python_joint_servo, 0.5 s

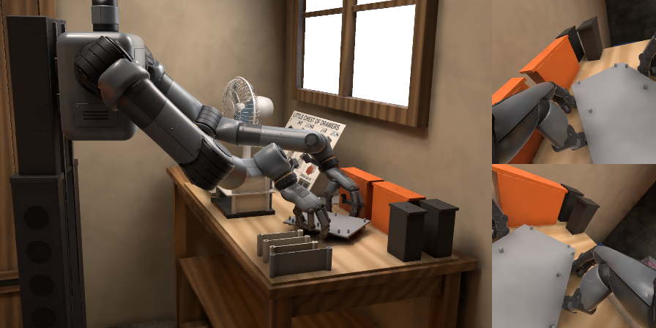R joints 45 20 -74 84 13 -90 127, 575 -9 786, 13 13 -98, 67 -74 -1, 50, tips 16 14 123, 27 81 125, 6 80 124, -13 40 67. L joints 41 23 -31 60 57 -53 -12, 690 128 788, -11 -15 -98, -84 55 1, 50, tips 17 -13 123, 27 -80 125, 6 -80 124, -13 -40 67. Torso joints 675. Base. Camera 289 -1361 1262, 8 97 -21, 100 -8 1
right.servo_j([0.778, 0.350, -1.293, 1.464, 0.219, -1.573, 2.215])
right.gripper.move(0.050)
right.move_thumb(0.016, 0.014, 0.123)
right.move_index(0.027, 0.081, 0.125)
right.move_middle(0.006, 0.080, 0.124)
right.move_ring(-0.013, 0.040, 0.067)
left.servo_j([0.711, 0.398, -0.540, 1.051, 1.001, -0.934, -0.213])
left.gripper.move(0.050)
left.move_thumb(0.017, -0.013, 0.123)
left.move_index(0.027, -0.080, 0.125)
left.move_middle(0.006, -0.080, 0.124)
left.move_ring(-0.013, -0.040, 0.067)
torso.move(0.675)
base.move(0.000, 0.000, 0.000)

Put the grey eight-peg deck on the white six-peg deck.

right.servo_j([0.803, 0.365, -1.280, 1.511, 0.242, -1.604, 2.206])
right.gripper.move(0.051)
right.move_thumb(0.020, 0.013, 0.123)
right.move_index(0.027, 0.080, 0.125)
left.servo_j([0.701, 0.420, -0.533, 1.126, 0.997, -0.978, -0.178])
left.move_thumb(0.018, -0.013, 0.124)
left.move_index(0.027, -0.079, 0.125)
left.move_middle(0.006, -0.080, 0.125)
